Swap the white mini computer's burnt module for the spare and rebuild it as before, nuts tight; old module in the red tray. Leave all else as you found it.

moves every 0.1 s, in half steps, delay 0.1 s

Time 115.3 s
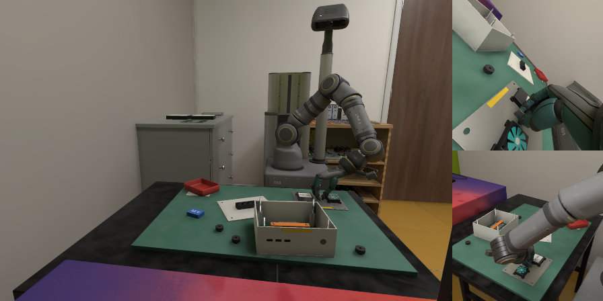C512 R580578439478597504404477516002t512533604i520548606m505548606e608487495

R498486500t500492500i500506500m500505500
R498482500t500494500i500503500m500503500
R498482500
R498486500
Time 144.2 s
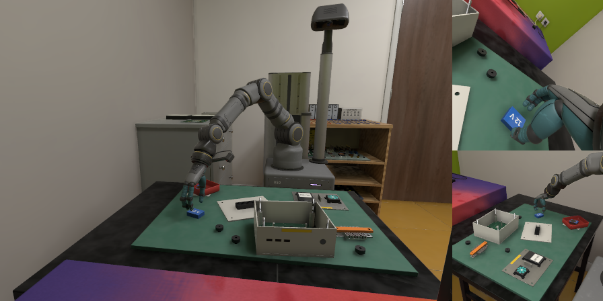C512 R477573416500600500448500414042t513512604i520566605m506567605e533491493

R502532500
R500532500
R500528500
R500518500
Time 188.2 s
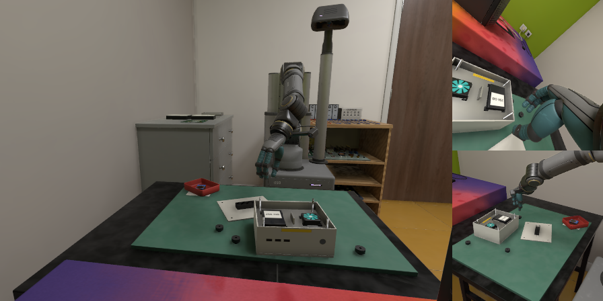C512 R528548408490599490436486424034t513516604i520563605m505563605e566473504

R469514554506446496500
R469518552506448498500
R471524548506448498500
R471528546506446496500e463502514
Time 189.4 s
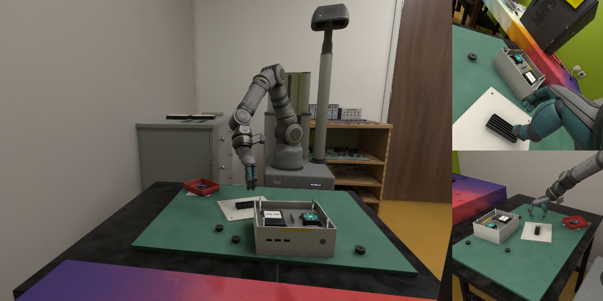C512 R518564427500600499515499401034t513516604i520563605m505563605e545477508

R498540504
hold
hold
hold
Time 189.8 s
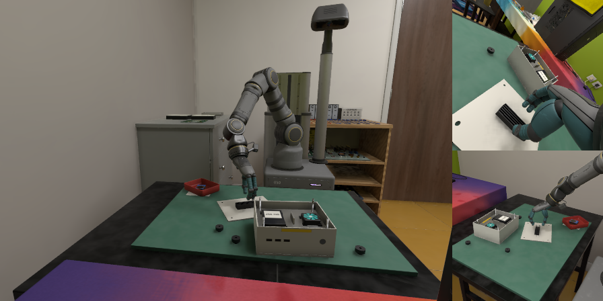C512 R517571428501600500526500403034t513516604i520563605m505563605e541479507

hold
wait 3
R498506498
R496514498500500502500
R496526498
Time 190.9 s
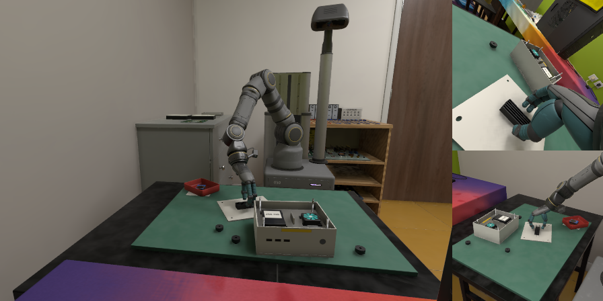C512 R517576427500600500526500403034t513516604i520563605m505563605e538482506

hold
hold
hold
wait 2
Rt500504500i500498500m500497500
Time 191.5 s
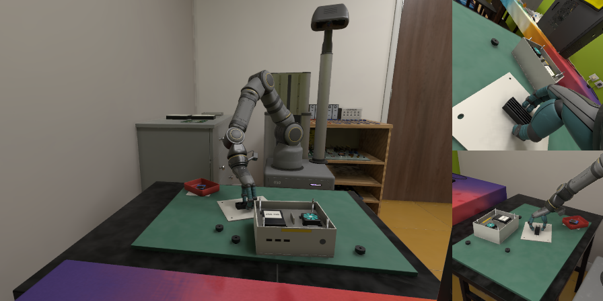C512 R517578427500600500526500403034t513516604i520563605m505563605e537482505

Rt500506500i500492500m500492500
R500502500i500490500
Rt500504500i500496500
Rt500504500i500498500m500496500
Rt500504500i500501500
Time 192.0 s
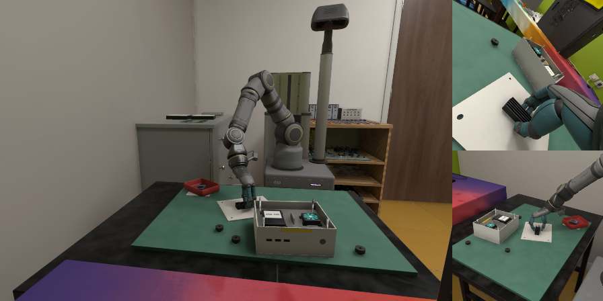C512 R517578427500600500526500403021t513522605i520555605m505555605e537482505

Rt500504499i500497499m500498499
Rt501514496i499492498m500493497
Rt502523491i498488496m499489495
Rt503524490i498488496m499488494
Rt503525490i498487496m499487494
hold
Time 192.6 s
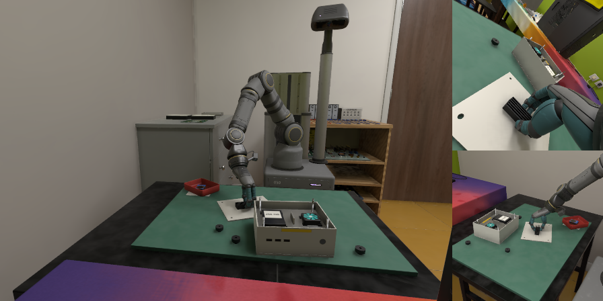C512 R517578427500600500526500403017t513525604i519554605m505554605e537482505

R500494498
R500484498
R500464498
R500440500
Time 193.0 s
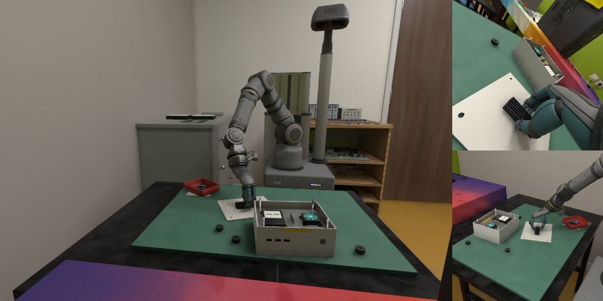C512 R517577427500600500526500403017t513524604i519554605m505553605e538482506

R500414498500502500500
R504396492500506500500
R511390475500512500500t502524491m500488496
R523398455502516500500
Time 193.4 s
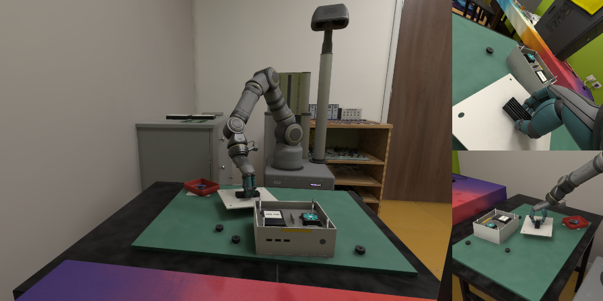C512 R517565427500600500524500403017t513524604i519554605m505553605e546477508

R536418428502520500500
R546438403500522500500t501522492i499488496m500489495
R553460387500524500500t501520493i499489497m500490495
R559476376498524500500t501519494i499490497
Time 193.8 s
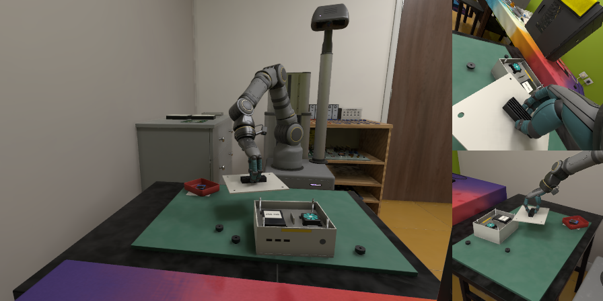C512 R522552416500600501514501401017t513524604i520553605m506553605e551476504

R561488374500524500500t501518494i499491497m499491496
R562494372498524500500t501516495i499492498m499492497
R559502380500522500500t501516495i499493498m499493497
R552510393498520500500
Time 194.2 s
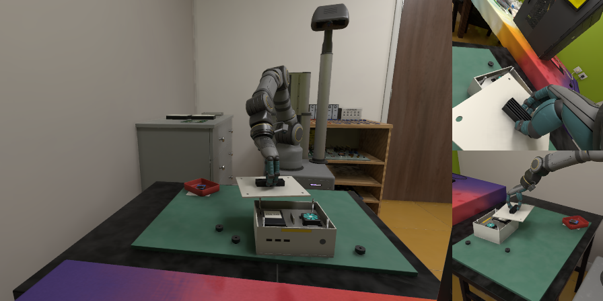C512 R531550397500600501502501400017t512524604i520553605m505553605e552480492

R539520420498516502500t501515495
R525526448t501517494i499492497m500491496
R512524473t502519494i499491497
R503514490500502500500t502521492i499489496m499489495
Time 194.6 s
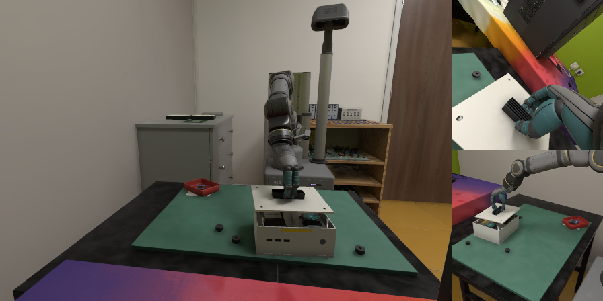C512 R538553385499600501494501400017t512524604i520553605m505554605e554485484

Rt502524491i498488496m499488495
R500500500
Rt503524491
hold
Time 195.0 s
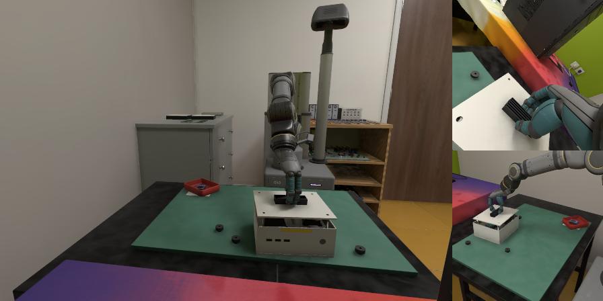C512 R538555384499600501493501400017t512524604i520553605m505553605e554485483

Rt503522492i499489496m499489495
Rt502520493i499490497m500490496
Rt502519494i499491497m500491496
hold
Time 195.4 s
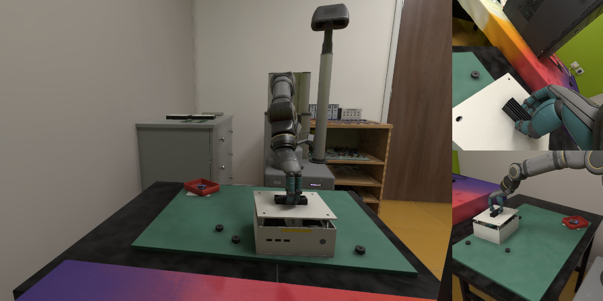C512 R538555384499600501493501400017t512524604i521553605m506553605e554485483

Rt502518494i498492497
Rt502517494m499492496
Rt502517495
Rt502520493i499491497m499490496
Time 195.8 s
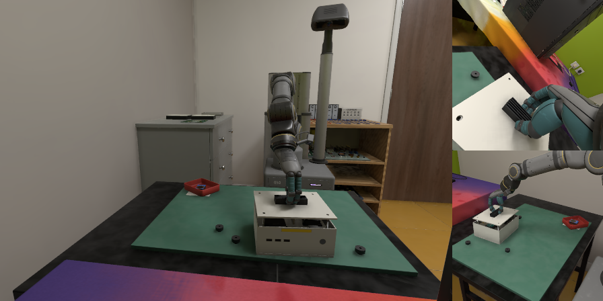C512 R538555384499600501493501400017t513524604i520553605m505553605e554485483

Rt503524491i499488496m499488495
Rt503525490
Rt503526490i498487496m500487494
hold
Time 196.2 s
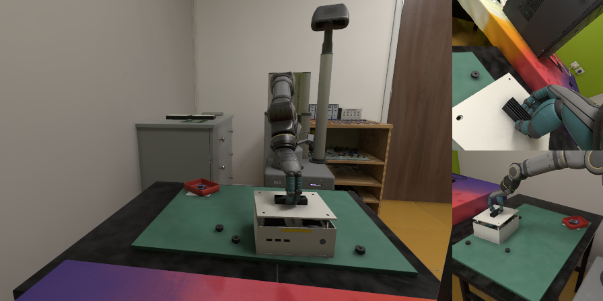C512 R538555384499600501493501400017t513524604i521553605m505553605e554485483

Rt503525490
Rt503523492i498489496m499488495
Rt502520493i498490497m499490496
Rt502518494i498491497m499491496
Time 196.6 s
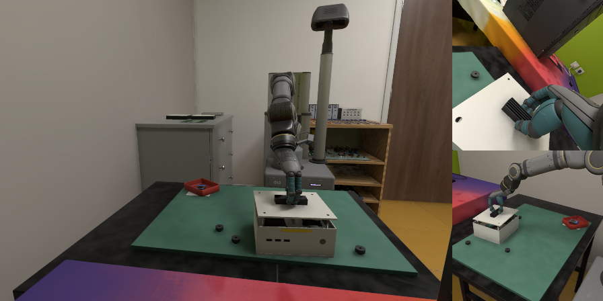C512 R538555384499600501493501400017t513524604i520553605m506553605e554485483

Rt502516495i498492498m499492497
Rt502515496i499493498
Rt502514496m499493497
Rt501513496
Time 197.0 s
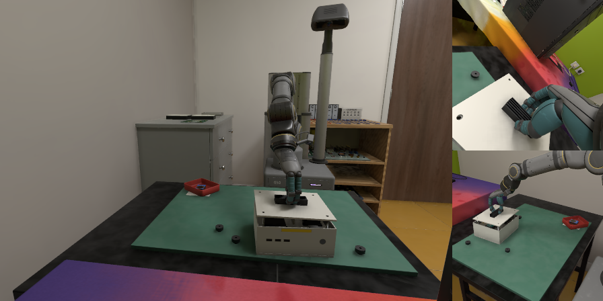C512 R538555384499600501493501400017t513523604i520553606m505553605e554485483

hold
Rt501515495i499492497m500492497
Rt502519494i498490497m500491496
Rt502522492i498489496m500489495
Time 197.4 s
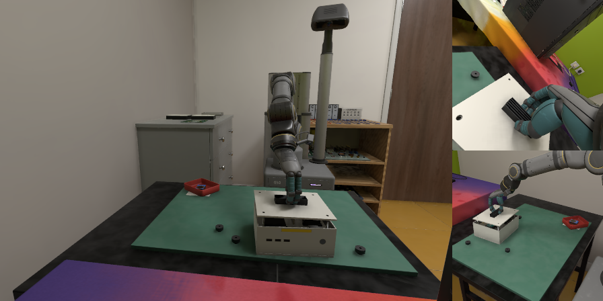C512 R538555384499600501493501400017t513523604i520553605m506553605e554485483

Rt502524491i498488496
Rm499489495
hold
Rt503522492i498489496
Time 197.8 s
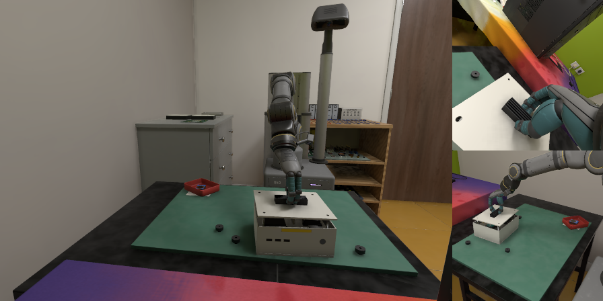C512 R538555384499600501493501400017t513524604i520553605m506553605e554485483

Rt502521493i498490497m499490496
Rt502519494
Rt502518494i499491497m499491496
Rt502517495m499492497
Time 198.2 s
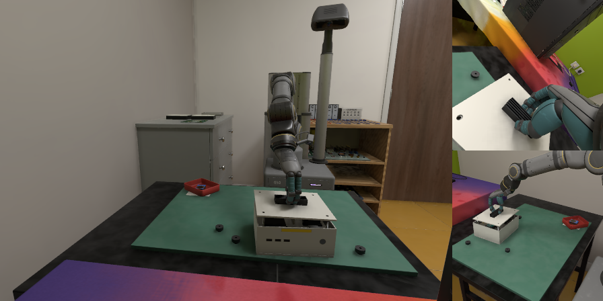C512 R538555384499600501493501400017t513524604i520553605m505553605e554485483

Rt502516495i499492497
hold
hold
Rt502519494i499490497m500491496
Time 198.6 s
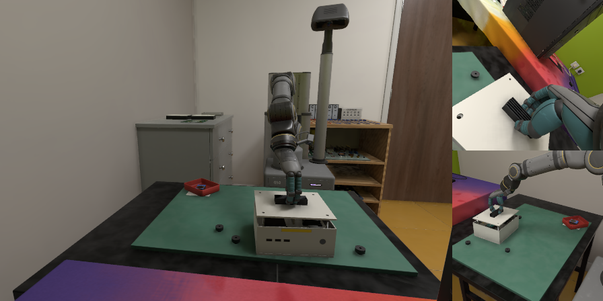C512 R538555384499600501493501400017t513524604i520553605m505553605e554485483

Rt502522492i498488496m500489495
Rt502523492
hold
hold
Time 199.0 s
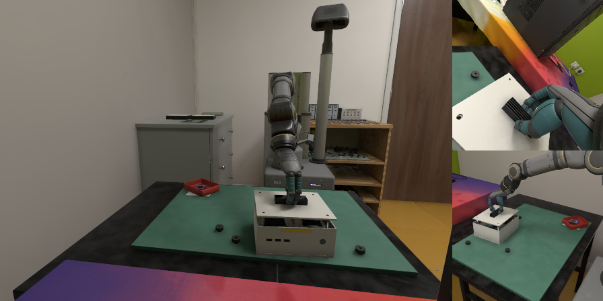C512 R538555384499600501493501400017t513524604i520553605m506553605e554485483

Rt502521492i499489496
Rt502520493i499490497m499490496
Rt502519494
Rm499491496
Rt501518494i498491497
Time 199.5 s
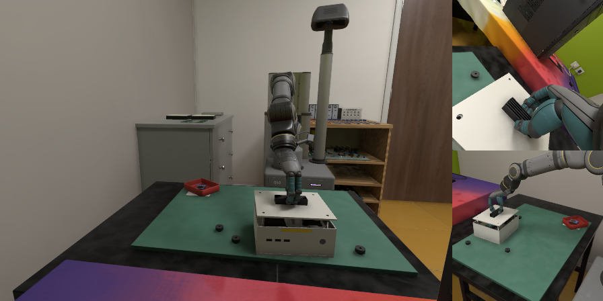C512 R538555384499600501493501400017t513524604i520553605m506553605e554485483

Rt501517495m499492497
Rt501516495
hold
Rt501517495
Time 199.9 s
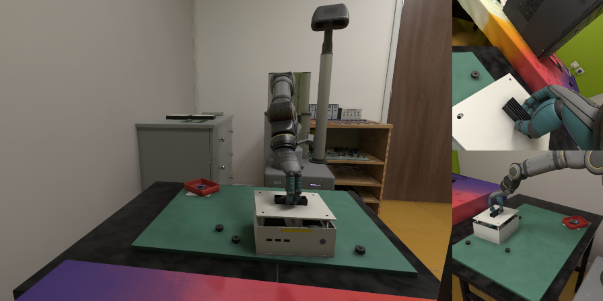C512 R538555384499600501493501400017t513524604i519553605m505553605e554485483

Rt501518494m500491496
Rt502519494i499490497
hold
Rt502520493
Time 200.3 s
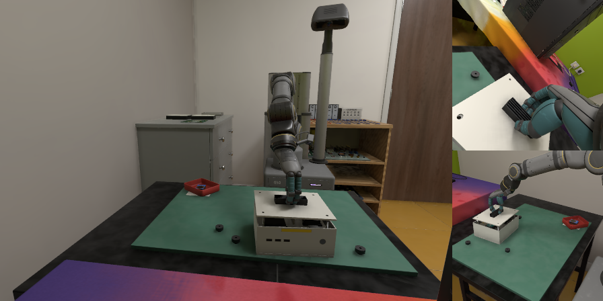C512 R538555384499600501493501400017t513524604i520553605m505553605e554485483

hold
hold
Rt501519494
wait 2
Rt501517494i499491497
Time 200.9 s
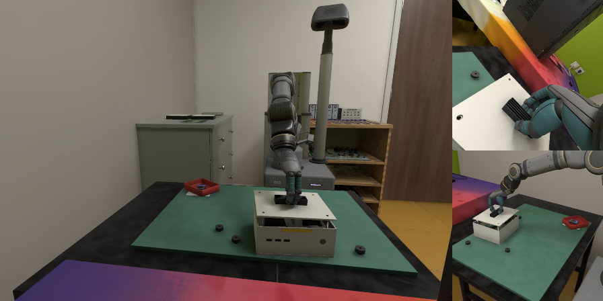C512 R538555384499600501493501400017t513524604i520553605m505553605e554485483

hold
hold
Rt502519494
Rt502521493i499490497m500490496
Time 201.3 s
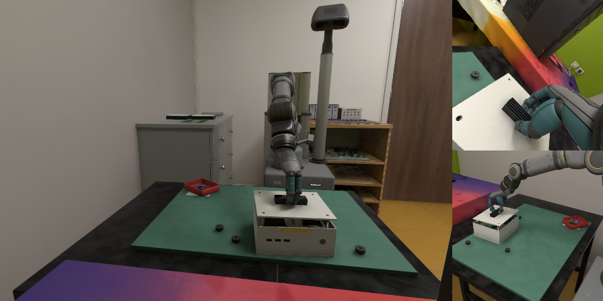C512 R538555384499600501493501400017t513523604i520553605m505553605e554485483

hold
hold
Rt502520494
hold
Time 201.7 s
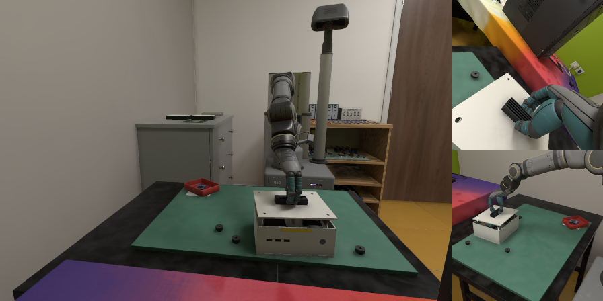C512 R538555384499600501493501400017t513524604i521553605m506553605e554485483

Rt502518495i498492497m499491496
Rt502515496m499492497
Rt502513496i499494498m499493497
Rt501512496m499494497
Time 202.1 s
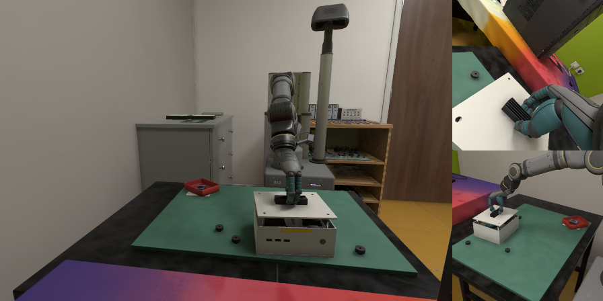C512 R538555384499600501493501400017t513523605i520553605m506553605e554485483

Rt501512497
Rt501515495i499493498m499493497
Rt502522493i498490497m499490496
Rt502524491i498489496m499489495
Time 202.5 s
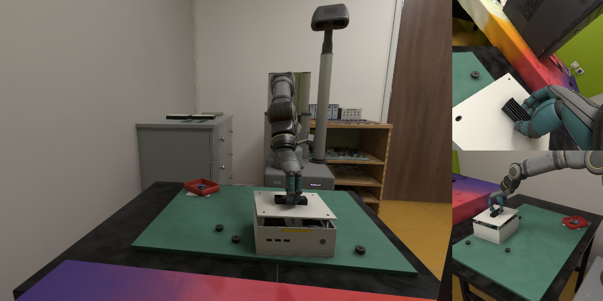C512 R538555384499600501493501400017t513523604i520553605m505553605e554485483

Rt503525491i498488496
Rt502524491
Rt502523492
Rt502521493i498489497m500490496
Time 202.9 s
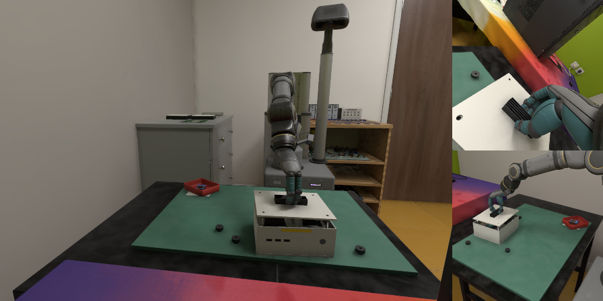C512 R538555384499600501493501400017t513524604i520553605m505553605e554485483

Rt502519494i498490497
Rt502518494i498491497m500491496
Rt502515495i499492497m500492497
Rt501513497i499493498m500494498
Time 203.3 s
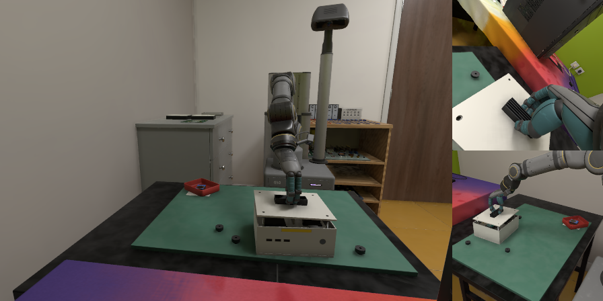C512 R538555384499600501493501400017t513523604i520553605m505553605e554485483

Rt501512497i499494498
Rt501515496i499493498m500493497
hold
Rt501514496
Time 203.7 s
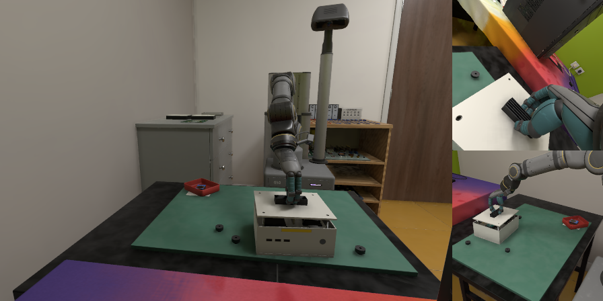C512 R538555384499600501493501400017t513523605i520553605m506553605e554485483

hold
Rt501513496
Ri499494498
hold
Rt502517495i498492498m499492497
Rt502520494i498491497m499491496
Rt502521493i498490497
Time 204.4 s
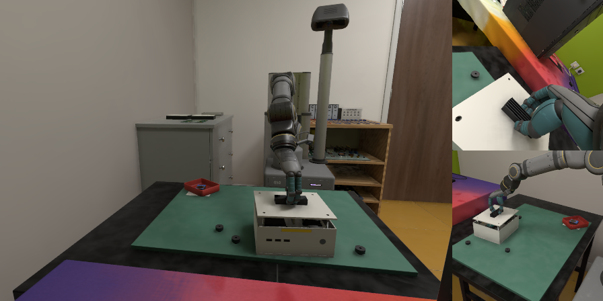C512 R538555384499600501493501400017t513523605i520553606m506553605e554485483

Rt502520494
Rt502518494i499491497
hold
Rt501516495i499492497m499492497
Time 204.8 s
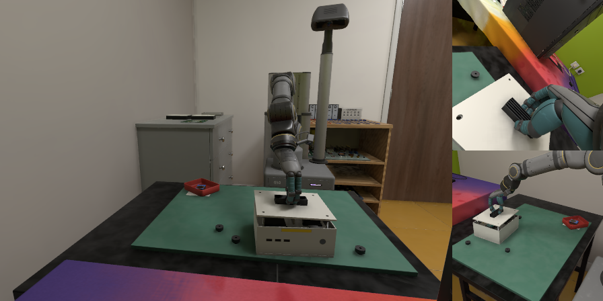C512 R538555384499600501493501400017t513523605i520553606m506553605e554485483

Rt501515495m499493497
Rt501514496i499493498
Rt501516495i499492498
Rt502519494i499490497m500491496
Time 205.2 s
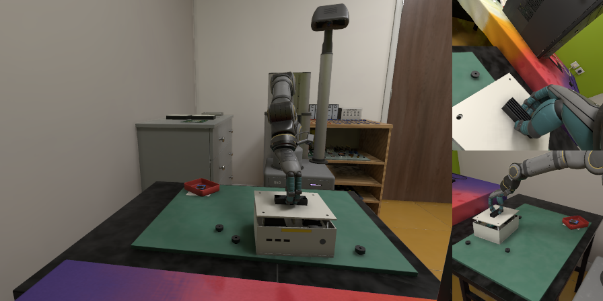C512 R538555384499600501493501400017t513523605i520553605m505553605e554485483

hold
Rt501519494i498491497
Rt501518495m500492497
Rt501517495
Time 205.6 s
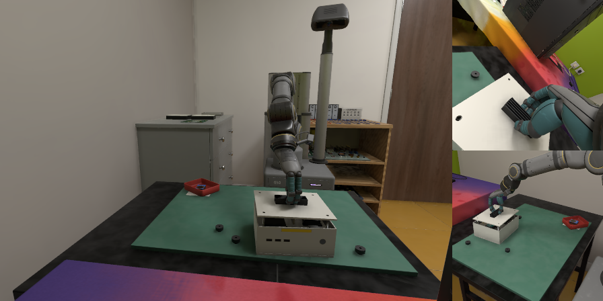C512 R538555384499600501493501400017t513523605i520553605m505553605e554485483

Rt501516495i499492497
Rt501515495m499493497
Rt501514496i499493498
Rt501515496
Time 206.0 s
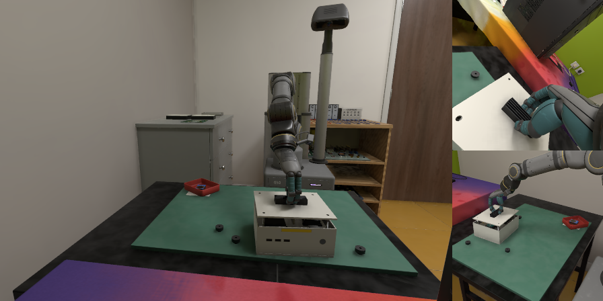C512 R538555384499600501493501400017t513523605i520553605m506553605e554485483

Rt502519494i499491497m499491496
hold
hold
Rm500492497
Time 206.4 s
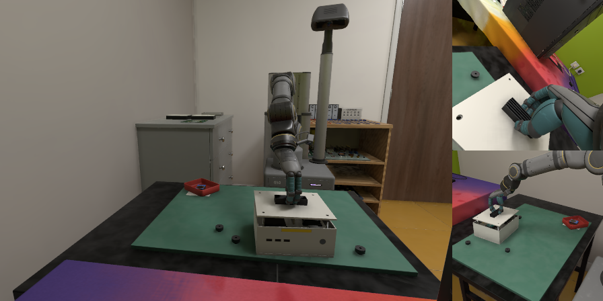C512 R538555384499600501493501400017t513523605i520553605m505553605e554485483

hold
hold
hold
Rt501517494
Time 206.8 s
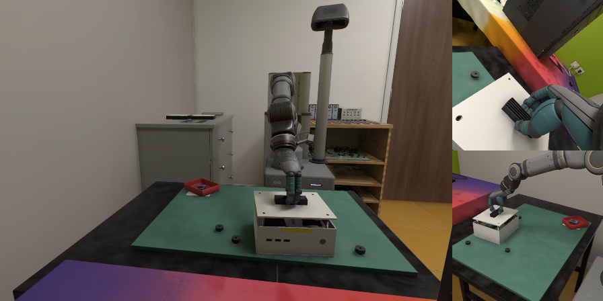C512 R538555384499600501493501400017t513523605i521553605m505553605e554485483

hold
hold
Rt502519494m500491496
Rt502521494i498490497m500490496
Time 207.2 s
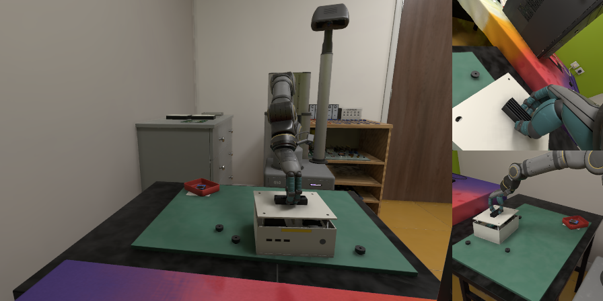C512 R538555384499600501493501400017t513523604i521553605m505553605e554485483

Rt502521493
hold
Rt502518494i498491497m499491496
Rt502515496i499492498m499492497
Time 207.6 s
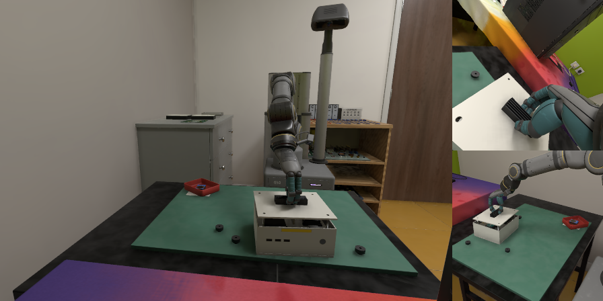C512 R538555384499600501493501400017t513524604i520553605m506553605e554485483

Rt502513496i499493498m499493497
Rt501512497
Rt501511497i499494498m499495498
hold
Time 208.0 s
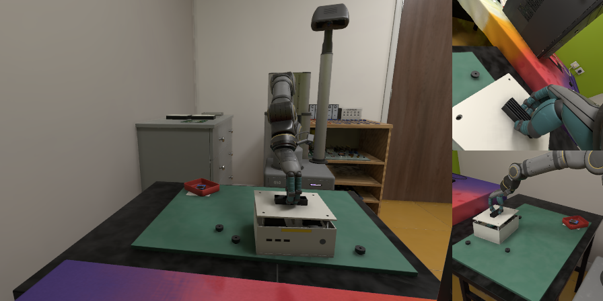C512 R538555384499600501493501400018t513523605i520553606m505553605e554485483

hold
Rt501513497i499493498m500494498
Rt501515495m500493497
Rt501516495i499492497
